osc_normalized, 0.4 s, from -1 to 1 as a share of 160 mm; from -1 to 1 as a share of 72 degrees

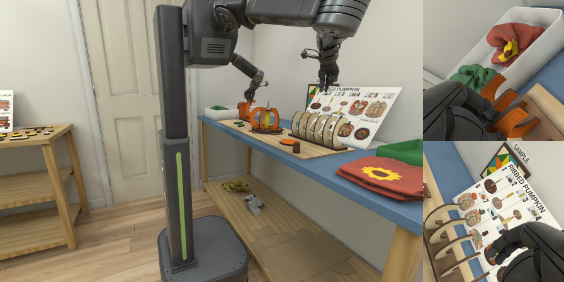R 487 -212 1062, 0 0 -100, 86 52 0, 44, tips 13 11 104, 20 68 105, 5 68 106, -9 34 55, -18 33 50. L 543 448 956, -5 0 -100, 1 -100 0, 0, tips 12 -33 104, 21 -44 105, 6 -46 105, -8 -34 51, -17 -33 46. Base. Camera -237 -845 1088, 33 90 -28, 94 -35 -1

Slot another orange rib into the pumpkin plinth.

[0.000, 0.000, 0.000, 0.000, 0.000, 0.000, -0.10, 0.000, 0.000, 0.000, 0.000, 0.000, 0.000, 0.000, 0.000, 0.000, 0.000, 0.000, 0.000, 0.000, 0.000, 0.000, 0.009, -0.218, 0.200, 0.001, -0.003, -0.293, 0.99, 0.000, 0.000, 0.000, 0.000, 0.000, 0.000, 0.000, 0.000, 0.000, 0.001, 0.001, -0.010, 0.000, 0.000, 0.000, 0.000, 0.000, 0.000]
